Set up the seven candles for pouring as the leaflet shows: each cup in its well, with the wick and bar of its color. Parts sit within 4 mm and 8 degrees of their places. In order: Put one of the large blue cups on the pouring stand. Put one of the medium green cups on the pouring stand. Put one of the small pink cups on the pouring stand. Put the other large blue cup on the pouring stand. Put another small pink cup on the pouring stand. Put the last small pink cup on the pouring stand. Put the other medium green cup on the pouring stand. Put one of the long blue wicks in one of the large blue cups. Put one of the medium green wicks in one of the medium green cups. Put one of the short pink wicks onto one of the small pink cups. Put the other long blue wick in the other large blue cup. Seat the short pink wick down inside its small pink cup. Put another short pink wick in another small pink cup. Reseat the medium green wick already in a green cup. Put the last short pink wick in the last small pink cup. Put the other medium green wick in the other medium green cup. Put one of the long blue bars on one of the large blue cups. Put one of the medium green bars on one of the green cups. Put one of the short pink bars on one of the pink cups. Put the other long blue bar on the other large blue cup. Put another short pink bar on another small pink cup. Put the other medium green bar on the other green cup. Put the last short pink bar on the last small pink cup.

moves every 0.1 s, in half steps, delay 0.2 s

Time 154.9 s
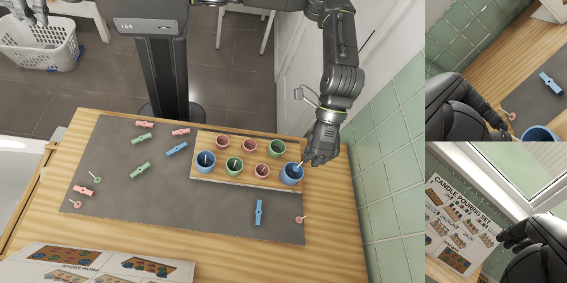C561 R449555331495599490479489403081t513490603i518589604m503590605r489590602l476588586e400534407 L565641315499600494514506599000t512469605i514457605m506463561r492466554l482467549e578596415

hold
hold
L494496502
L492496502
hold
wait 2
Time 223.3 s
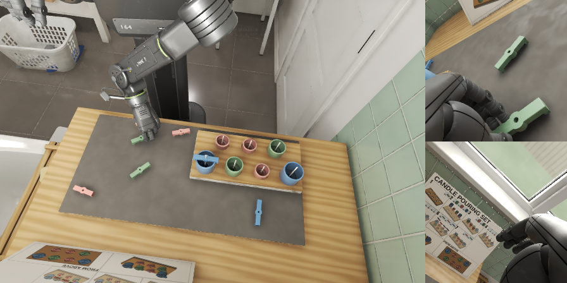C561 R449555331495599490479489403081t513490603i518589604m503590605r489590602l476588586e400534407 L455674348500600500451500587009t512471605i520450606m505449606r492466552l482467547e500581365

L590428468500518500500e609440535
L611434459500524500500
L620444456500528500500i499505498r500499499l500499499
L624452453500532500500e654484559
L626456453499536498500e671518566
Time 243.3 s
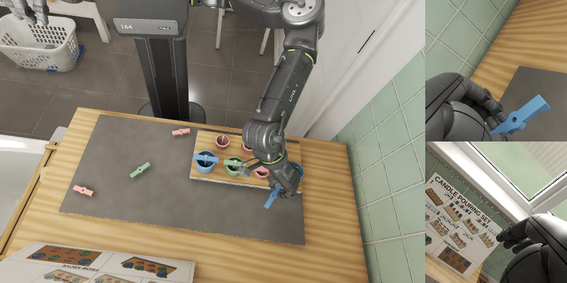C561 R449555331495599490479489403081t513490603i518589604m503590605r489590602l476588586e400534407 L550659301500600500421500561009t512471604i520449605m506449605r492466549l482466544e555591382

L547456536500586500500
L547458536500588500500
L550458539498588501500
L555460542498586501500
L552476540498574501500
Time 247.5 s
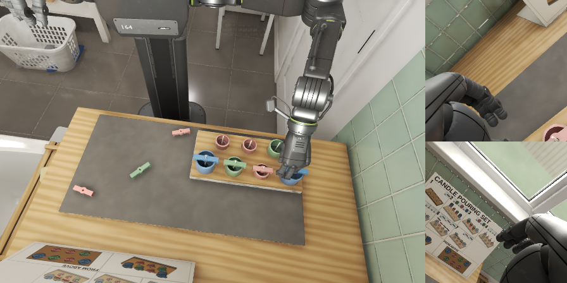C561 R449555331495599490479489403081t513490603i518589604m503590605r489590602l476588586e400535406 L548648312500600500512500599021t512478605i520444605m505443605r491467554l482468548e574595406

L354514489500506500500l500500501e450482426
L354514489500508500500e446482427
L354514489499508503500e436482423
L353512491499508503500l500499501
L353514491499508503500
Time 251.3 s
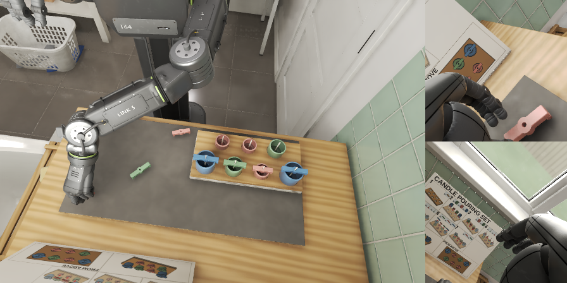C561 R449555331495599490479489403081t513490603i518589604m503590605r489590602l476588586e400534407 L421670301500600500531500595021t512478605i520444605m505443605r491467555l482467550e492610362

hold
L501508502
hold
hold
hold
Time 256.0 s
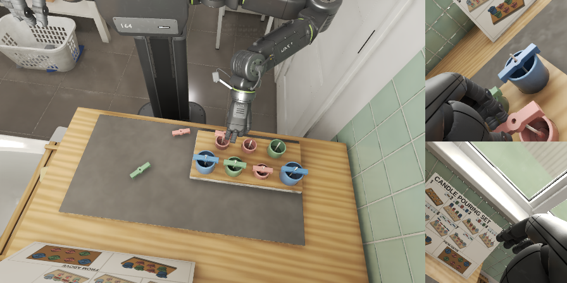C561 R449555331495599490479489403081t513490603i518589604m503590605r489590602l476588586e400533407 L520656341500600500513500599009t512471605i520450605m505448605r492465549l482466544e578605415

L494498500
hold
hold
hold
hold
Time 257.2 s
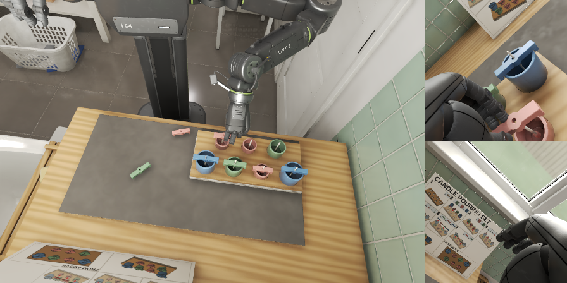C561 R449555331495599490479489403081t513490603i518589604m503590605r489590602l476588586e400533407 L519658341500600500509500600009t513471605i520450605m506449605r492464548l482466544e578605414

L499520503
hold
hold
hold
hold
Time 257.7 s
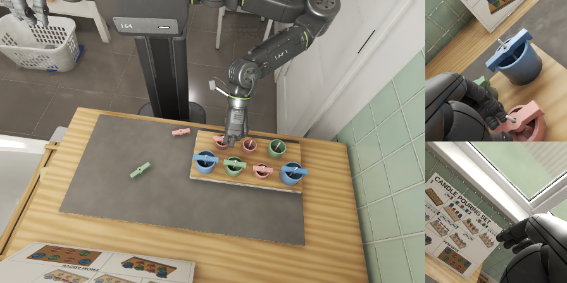C561 R449555331495599490479489403081t513490603i518589604m503590605r489590602l476588586e400533407 L519664341500600500508500600009t513471605i520450605m506449605r492464548l482466544e578607413

L498500501t500496499i499502500m500502500
Lt499500500i500501500m500501500
Lt500501500i500499500m500499500
Lt500501500i500498500m500498500
L499496503t500502500i500497500m500497500
L497492503t500503500i500497500m500497500
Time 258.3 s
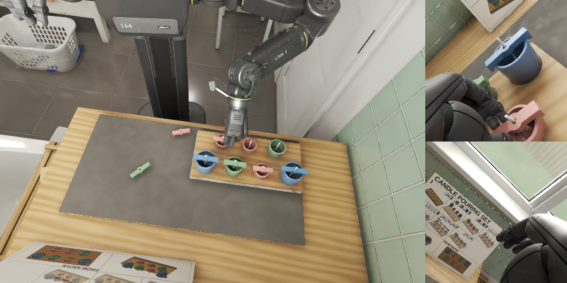C561 R449555331495599490479489403081t513490603i518589604m503590605r489590602l476588586e400533407 L519664341500600500508500600011t512472605i520449606m506448605r492464548l482466544e578607413

L497472503t500506500i500496500m500496500r500500501l500501502
L489450499500498500500m500498500r500500503l500501503
L459436490500490500500r500501503
L425438480500478500500r500503504
L392454469500466500500r500502503l501500501e435466372
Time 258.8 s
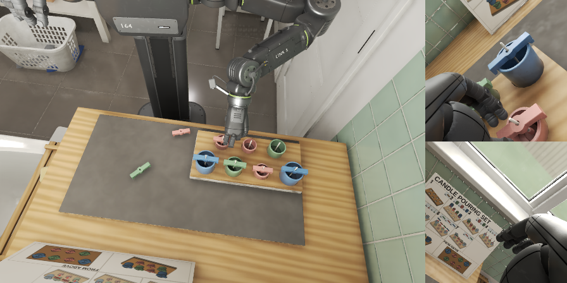C561 R449555331495599490479489403081t513490603i518589604m503590605r489590602l476588586e400533407 L519661341500600500508500600021t512477605i520444606m506443605r492464549l482467545e578606413

L373474462500456500500r500501503l501500501e404446348
L364492461500448500500t501500500l500500501e375430340
L362502461499442498500r500500502l500500501e344404348
L363508463497440499500l500500501e312388366
L365512462497438497500l500500501e294394390
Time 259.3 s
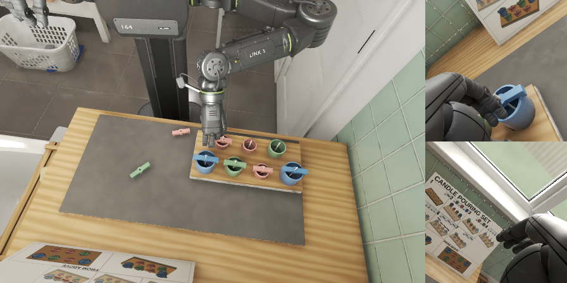C561 R449555331495599490479489403081t513490603i518589604m503590605r489590602l476588586e400535406 L499653335499600501486499599022t512479605i520443606m506443605r492467554l482467547e565599390

L367516462497440499500l500500501e287420415
L369524461497444499500l500500501e290452438
L372540465497454499500l501500501e298478458
L384554469498464501500e314498474
L416564478498476501500e359520483
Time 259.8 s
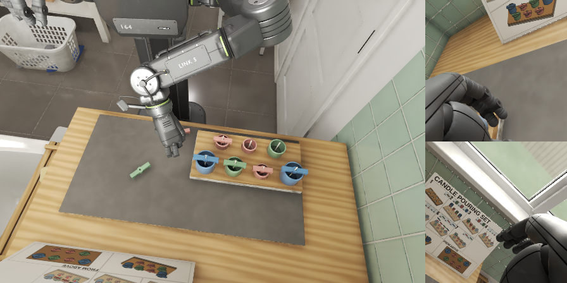C561 R449555331495599490479489403081t513490603i518589604m503590605r489590602l476588586e400534407 L473656327500600501447499585022t513479605i520443606m506443605r492467555l482467549e527581368

L448566487
L478550496
hold
L501512502498500501500
hold
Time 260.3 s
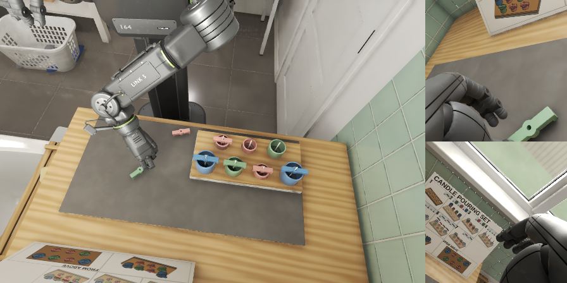C561 R448555331495599490479489403081t513490603i518589604m503590605r489590602l476588586e400534407 L457668322501600501433500574022t513479605i520443606m506443605r492467555l483467550e500584364

hold
hold
L501510502
L501520502
L501526504
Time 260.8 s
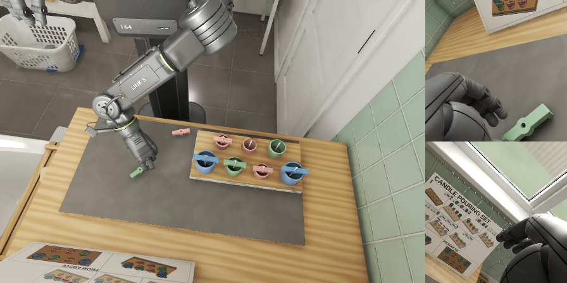C561 R449555331495599490479489403081t513490603i518589604m503590605r489590602l476588586e400534407 L457670322500600500433500574022t513479605i520443606m506443605r492467555l483467550e500585364

L499526504
Le503520495
L499508503
hold
hold
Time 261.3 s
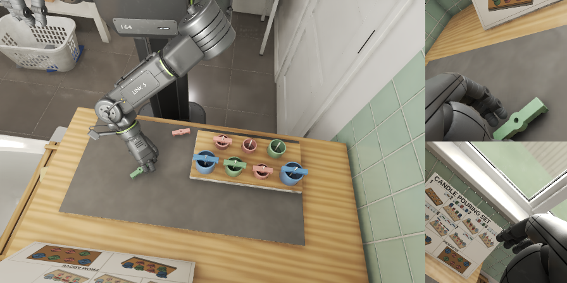C561 R449555331495599490479489403081t513490603i518589604m503590605r489590602l476588586e400534407 L457674322500600500433500574022t513479605i520443606m506443605r492467555l483467550e499588363

hold
hold
hold
L503500501
L503500503
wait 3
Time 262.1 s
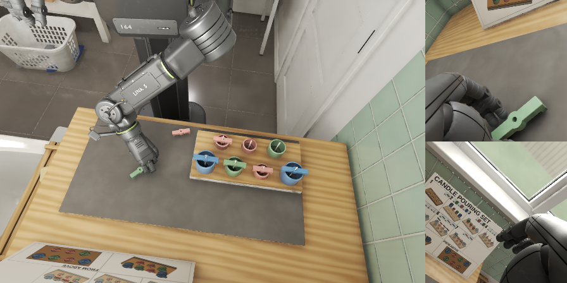C561 R449555331495599490479489403081t513490603i518589604m503590605r489590602l476588586e400534407 L457675322500600500433500574022t513479605i520443606m506443605r492467555l483467550e500589363

L501498502t500495500i500505500m500503500
Lt500493500i500507500m500505500
Lt500493500i500507500m500505500
Lt500493499i500507499m500506500
Lt500497499i500504499m500505500
Lt500496499m500501499
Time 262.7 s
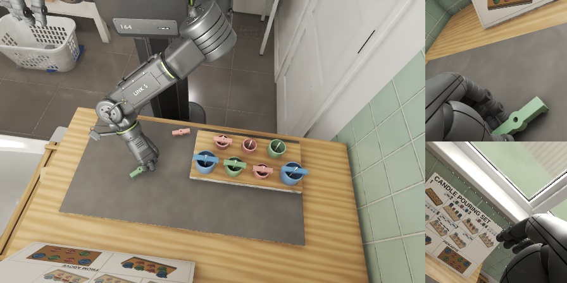C561 R449555331495599490479489403081t513490603i518589604m503590605r489590602l476588586e400534407 L457675322500600500433500574011t513473605i520449606m506448605r492467555l483467550e500589363

Lt501491497i499504498m499502498r500499499
Lt501488497i499505499m499503498r500500498l500500498
Lr500500497
Lt501490497l500500498
L501494502i498506498r500500498l500500498
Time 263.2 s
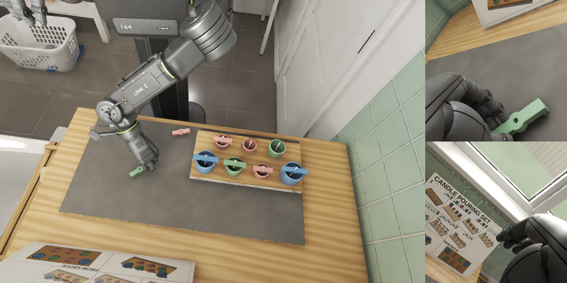C561 R449555331495599490479489403081t513490603i518589604m503590605r489590602l476588586e400534407 L457675322500600500433500574009t512471605i521450606m505449605r492466554l482467549e500589363

L503474503
L511448503r500500498l500500498
L533422506500504500500
L561408508500508500500
L590410514500516500500r500499498l500499499e601424534
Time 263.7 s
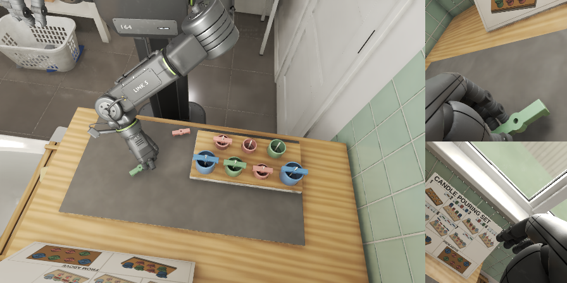C561 R449555331495599490479489403081t513490603i518589604m503590605r489590602l476588586e400534407 L458670322500600500433500574009t512471605i520451606m505449605r492467551l482467546e501587363

L612422516500520500500e613422547
L625440518502526499500e624432556
L634452519502530499500e635450563
L636462520502534499500r499499499l500500499e644468572
L639466522502536499500e655496582
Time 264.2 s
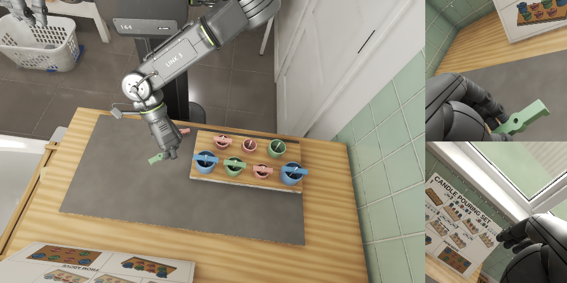C561 R449555331495599490479489403081t513490603i518589604m503590605r489590602l476588586e400534407 L477655325500600499443501582009t512471605i520451606m505449605r492466549l482466544e520573370

L637470522502538499500e668532590
L636470520500538500500e676570602
L636472520500540500500e668592615
L638472520500540500500e649604628
L640470519499540498500e621602632
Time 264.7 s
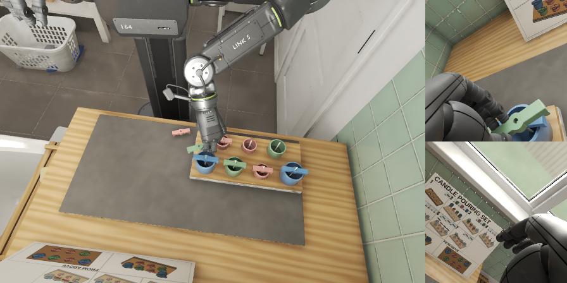C561 R449555331495599490479489403081t513490603i518589604m503590605r489590602l476588586e400534407 L504648328499600500465500594009t512471605i520451606m505449605r491465548l482466544e552573386

L640470519499538498500e595594632
L638470520499536498500
L638472520499536498500
L638480520499534498500
L638492520499530498500
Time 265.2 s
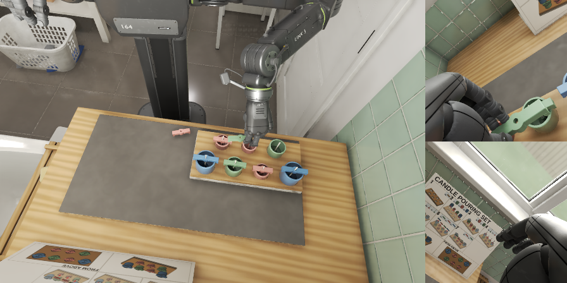C561 R449555331495599490479489403081t513490603i518589604m503590605r489590602l476588586e400534407 L532642331499600500491500600009t512471605i520451606m505449605r491465548l482466544e576592412

L629518518499526498500
L614544517499520498500
L579564513499514498500
L547568509
L518552505
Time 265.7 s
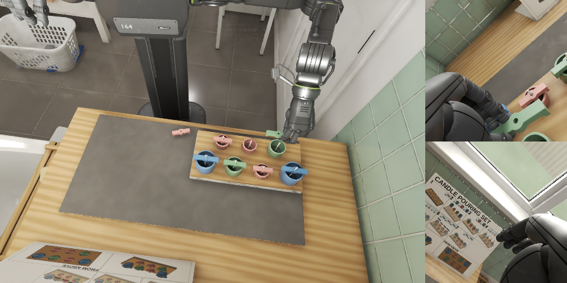C561 R449555331495599490479489403081t513490603i518589604m503590605r489590602l476588586e400534406 L557645335500600500510500599009t512471605i520451606m505449605r491465548l482466544e581603429

hold
hold
hold
hold
hold
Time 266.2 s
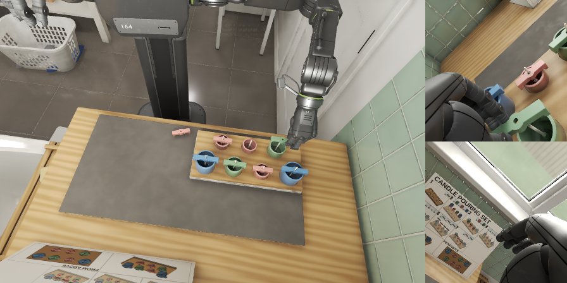C561 R449555331495599490479489403081t513490603i518589604m503590605r489590602l476588586e400534406 L562653335500600500512500599009t512471605i520451606m505449605r491465548l482466544e582605431

Lt502491497r500499500
L496496501
L496496499
hold
hold
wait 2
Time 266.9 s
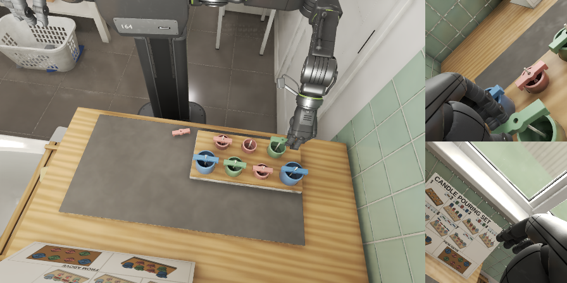C561 R449555331495599490479489403081t513490603i518589604m503590605r489590602l476588586e400534406 L561653335500600500512500599009t512472605i520451606m505449605r491464548l482466544e581605431

L497494505500498513500
L499492509501496523500
L499492509501496523500
hold
hold
hold
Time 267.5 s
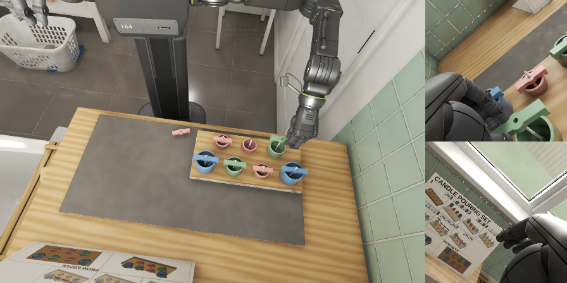C561 R449555331495599490479489403081t513490603i518589604m503590605r489590602l476588586e400534407 L561652335492600500511501599009t512472605i520451606m505449605r491464548l482466544e582605432

hold
hold
hold
L499500503
L499500504
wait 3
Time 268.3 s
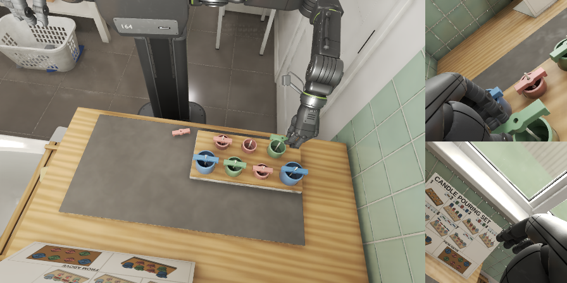C561 R449555331495599490479489403081t513490603i518589604m503590605r489590602l476588586e400534406 L561652336489599500510501599009t512472605i520451606m505449605r491464548l482466544e582606432

hold
L498500501500496492500
L497502499500492485500
L497506499500492485500
L496510499
L496518501
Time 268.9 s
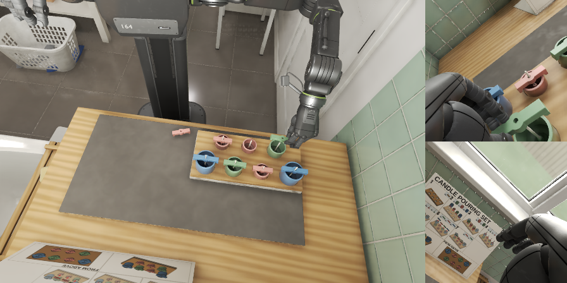C561 R449555331495599490479489403081t513490603i518589604m503590605r489590602l476588586e400534406 L561653336492600500509500600009t512472605i520451606m505449605r491464548l482466544e582606432

L499524503
L499530503
L499530503
L497526503
L497520503
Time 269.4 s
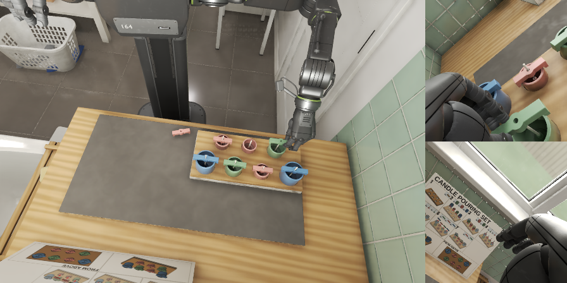C561 R449555331495599490479489403081t513490603i518589604m503590605r489590602l476588586e400534406 L561656336496600500507500600009t512472605i520451606m505449605r491464548l482466544e582606431

hold
Lt501492498i499507497m500504498
L498500501
hold
hold
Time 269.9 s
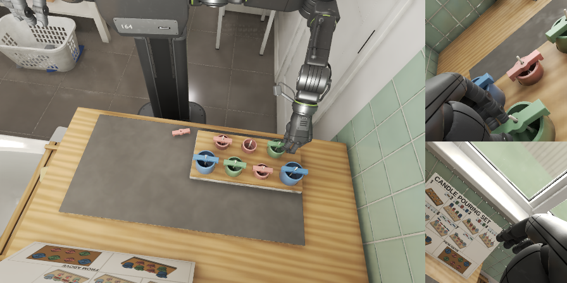C561 R449555331495599490479489403081t513490603i518589604m503590605r489590602l476588586e400534407 L561661336496600500507500600009t512472605i520451606m505449605r491464548l482466544e582606431

hold
hold
L499500503t501493498i499504499m500502499
Lt500498500i500501500m500501500
Lt500501500i500499500m500499500
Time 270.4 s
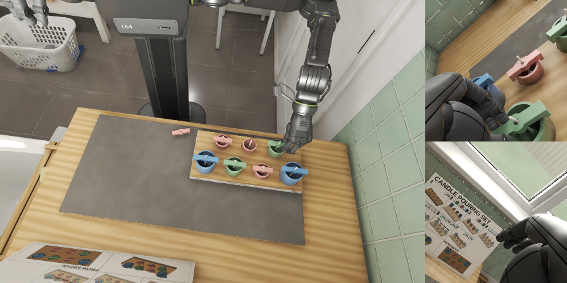C561 R449555331495599490479489403081t513490603i518589604m503590605r489590602l476588586e400534406 L561661335496600500507500600009t512472605i520452605m505450605r491464548l482466544e582606431

Lt500501500m500499500
L497496503t500502500i500498500m500498500
L497492503t500502500i500497500m500497500
L497478503t500505500i500494500m500494500r500500501l500500501
L498460501t501504499m500496500r500501504l500500502
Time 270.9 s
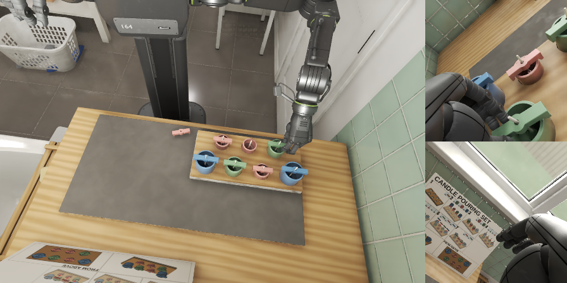C561 R449555331495599490479489403081t513490603i518589604m503590605r489590602l476588586e400534406 L561661336496600500507500600013t512475605i520450606m505448605r491464548l482466544e582606431

L498438501t501502499i500496500l500501502
L498424501r500501505l501502503
L499422503r500501504l501501503
L497434503l501501502
L499454503l500500501
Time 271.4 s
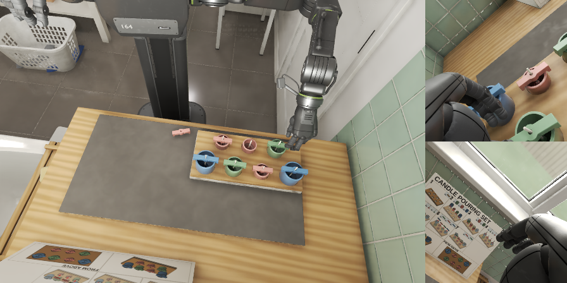C561 R449555331495599490479489403081t513490603i518589604m503590605r489590602l476588586e400534406 L561652335496600500507500600022t512478604i520444605m505443605r491466553l482467547e582606432

Ll500500501
Ll500500501
Ll500500501
Ll500500501
hold
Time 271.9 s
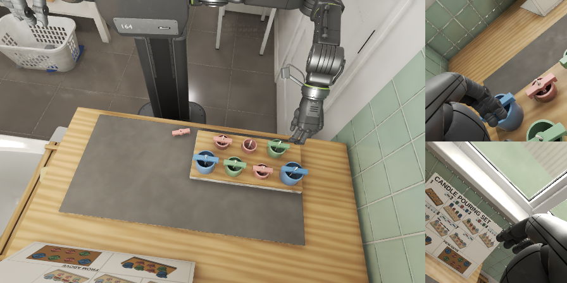C561 R449555331495599490479489403081t513490603i518589604m503590605r489590602l476588586e400534406 L561644335496600500507500600022t512478604i520444605m505443605r491466555l482468549e582605432

B497501501
B489505504
B482508507
B483508507
hold
L495500497
hold
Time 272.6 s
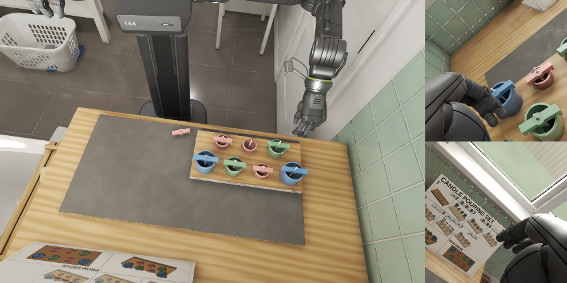C561 R454555337495599489481489403081t513490603i518589604m503590605r489590602l476588586e403534412 L566644343496600500505500600022t512478604i520444605m505443605r491466555l482468550e584605440

hold
hold
hold
hold
hold
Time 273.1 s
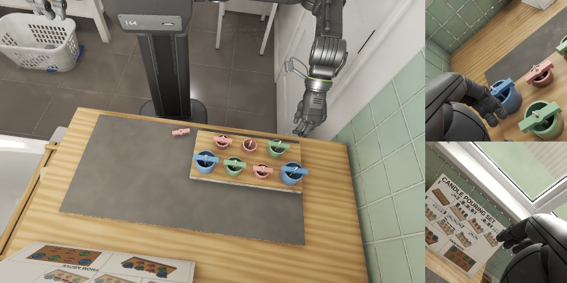C561 R453556336495599490481489402081t513490603i518589604m503590605r489590602l476588586e403534412 L565645342496600500505500600022t512478604i520444605m505443605r491466555l482468550e584605440

hold
hold
hold
hold
hold
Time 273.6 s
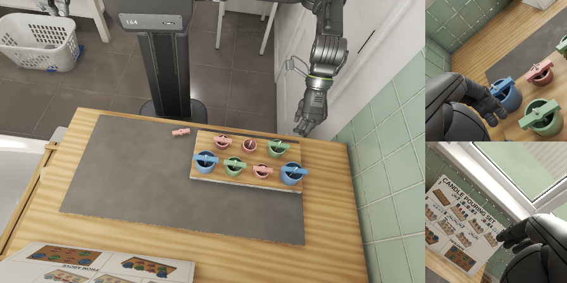C561 R454555336495599490481489402081t513490603i518589604m503590605r489590602l476588586e403534412 L566645343496600500505500600022t512478604i520444605m505443605r491466555l482468550e584605440

L470504505500498500500
L438510509500496500500
L398518515499492498500
L372524519499488498500
L356526522499486498500
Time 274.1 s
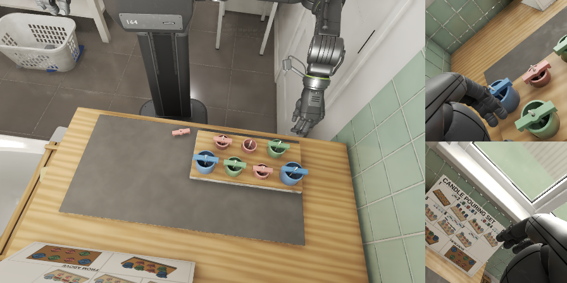C561 R454555337495599490481489402081t513490603i518589604m503590605r489590602l476588586e403534412 L563645344496600500504500600022t512478604i520444605m505443605r491466555l482468550e584605439

L350528524499484498500
L348528524499482498500e481468412
L348530524500482500500e471464394
L348530522500480500500e459460375
L348530522500480500500e441464359
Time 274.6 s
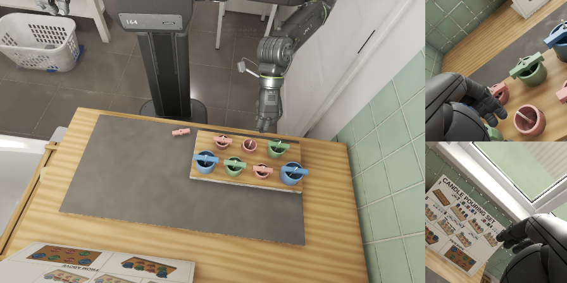C561 R454555337495599490481489402081t513490603i518589604m503590605r489590602l476588586e403534412 L536651347498600500494500600022t512478604i520444605m505443605r491466555l482468550e583602430

L348530522499482498500e414458345
L348534524499482498500e389448340
L350540524501484497500e363440342
L360548522502486499500e345440358
L392558517e353452391
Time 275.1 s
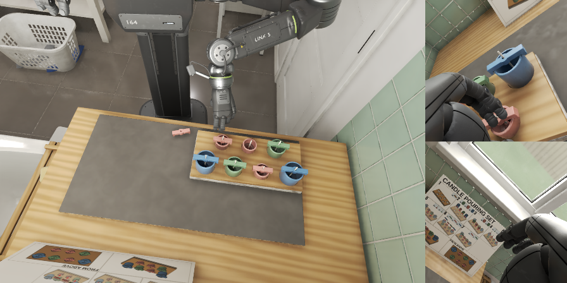C561 R454555337495599490481489402081t513490603i518589604m503590605r489590602l476588586e403534412 L506657351500600500482500598022t512478604i520444605m505443605r491466555l482468550e570593402

L429562514500494500500e384468425
L465548509e426484458
hold
L495510504
hold
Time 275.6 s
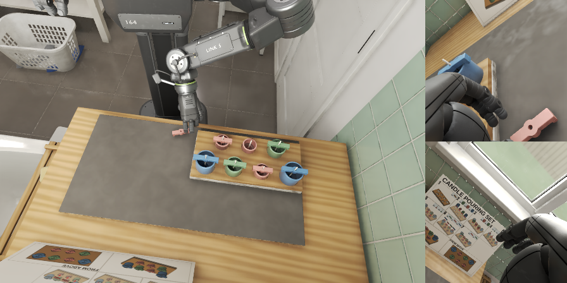C561 R453555337495599490481489402081t513490603i518589604m503590605r489590602l476588586e403534412 L486668354501600500475500597022t512478604i520444605m505443605r491466555l482468550e545584381

hold
hold
L498510501500502500500
L500520500
L500528500
L500526500
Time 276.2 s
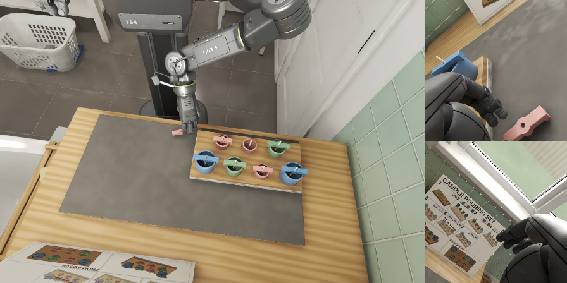C561 R453555337495599490481489402081t513490603i518589604m503590605r489590602l476588586e403534412 L486670355500600500475500597022t512478604i520444605m505443605r491466555l482468550e543584380

L499518503
hold
hold
hold
hold
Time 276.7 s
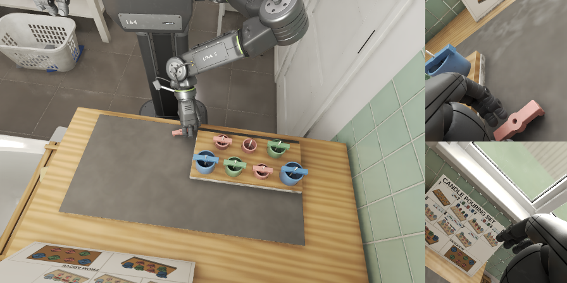C561 R454555337495599490481489402081t513490603i518589604m503590605r489590602l476588586e403534412 L486674354500600500476500597022t512478604i520444605m505443605r491466555l482468550e543588379

Lt500496500i500506500m500504500
hold
Lt500496500i500506500m500504500
Lt500496500i500506499m500505500
Li500506500
Lt500501500m500505500
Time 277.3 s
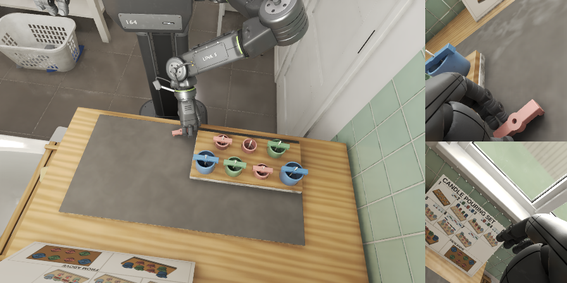C561 R454555337495599490481489402081t513490603i518589604m503590605r489590602l476588586e403534412 L486674354500600500476500597013t513474604i520450606m505448605r491466555l482468550e543588379

Lt500498499i499501499m500501499
Lt501492498i499502498m500502499r500500499l501499499
L503486501t501490498r500500497l501500498
L506460500500502500500i499503499l501500498e514470517
L525434494500504500500i499504499m500503499l500500498e537450539
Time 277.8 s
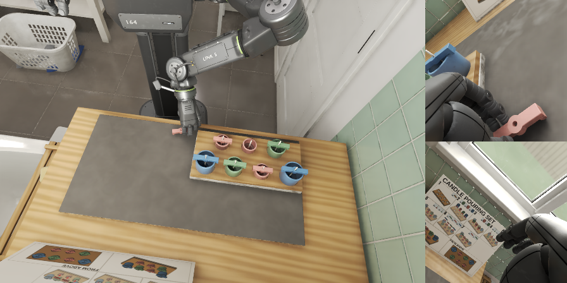C561 R454555337495599490481489402081t513490603i518589604m503590605r489590602l476588586e403534412 L486674354500600500476500597010t512474604i520452605m505450605r491466555l482467549e543588379

L553418483498510501500r500500498l500500498e571442568
L585416476500514500500i499505498r500500498e603454596
L608424469500520500500r500500498l500499498e629492617
L621434464500524500500e637534629
L629444462500528500500i499504499r500499498e630568635
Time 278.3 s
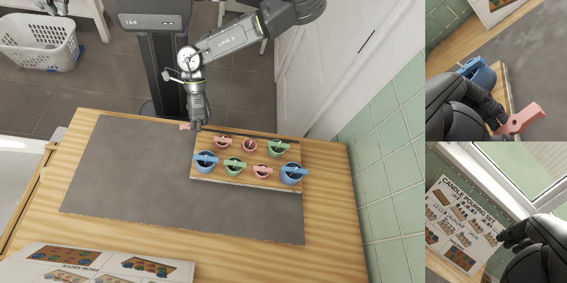C561 R453555337495599490481489402081t513490603i518589604m503590605r489590602l476588586e403534412 L495662352500600500481500598009t513473604i520452605m506450605r492466551l482467546e552580387

L632452461498530501500e611584633
L634460460497532499500e587582624
L637470462497530499500r500499499l500499499e560566605
L637482462499528498500e541552584
L618502468499522498500e524536556
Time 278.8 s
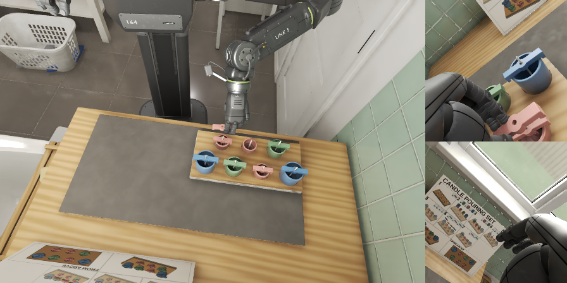C561 R454555337495599490481489402081t513490603i518589604m503590605r489590602l476588586e403534412 L520652344499600500500500600009t512473604i520451605m506450605r492465549l482466545e576591413

L585528476
L548538487
L522530495
hold
L501504502
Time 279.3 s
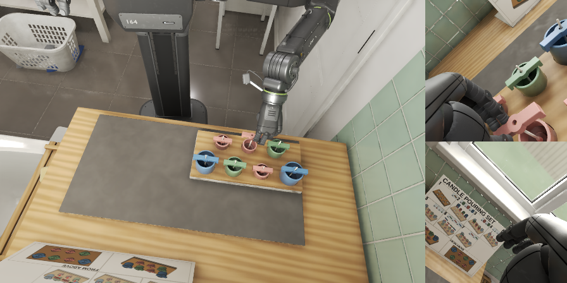C561 R454555337495599490481489402081t513490603i518589604m503590605r489590602l476588586e403534412 L539654338499600501512500599009t512473604i520451605m506450605r492465548l482465544e581598424

hold
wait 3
L496498501
L496498499
hold
hold
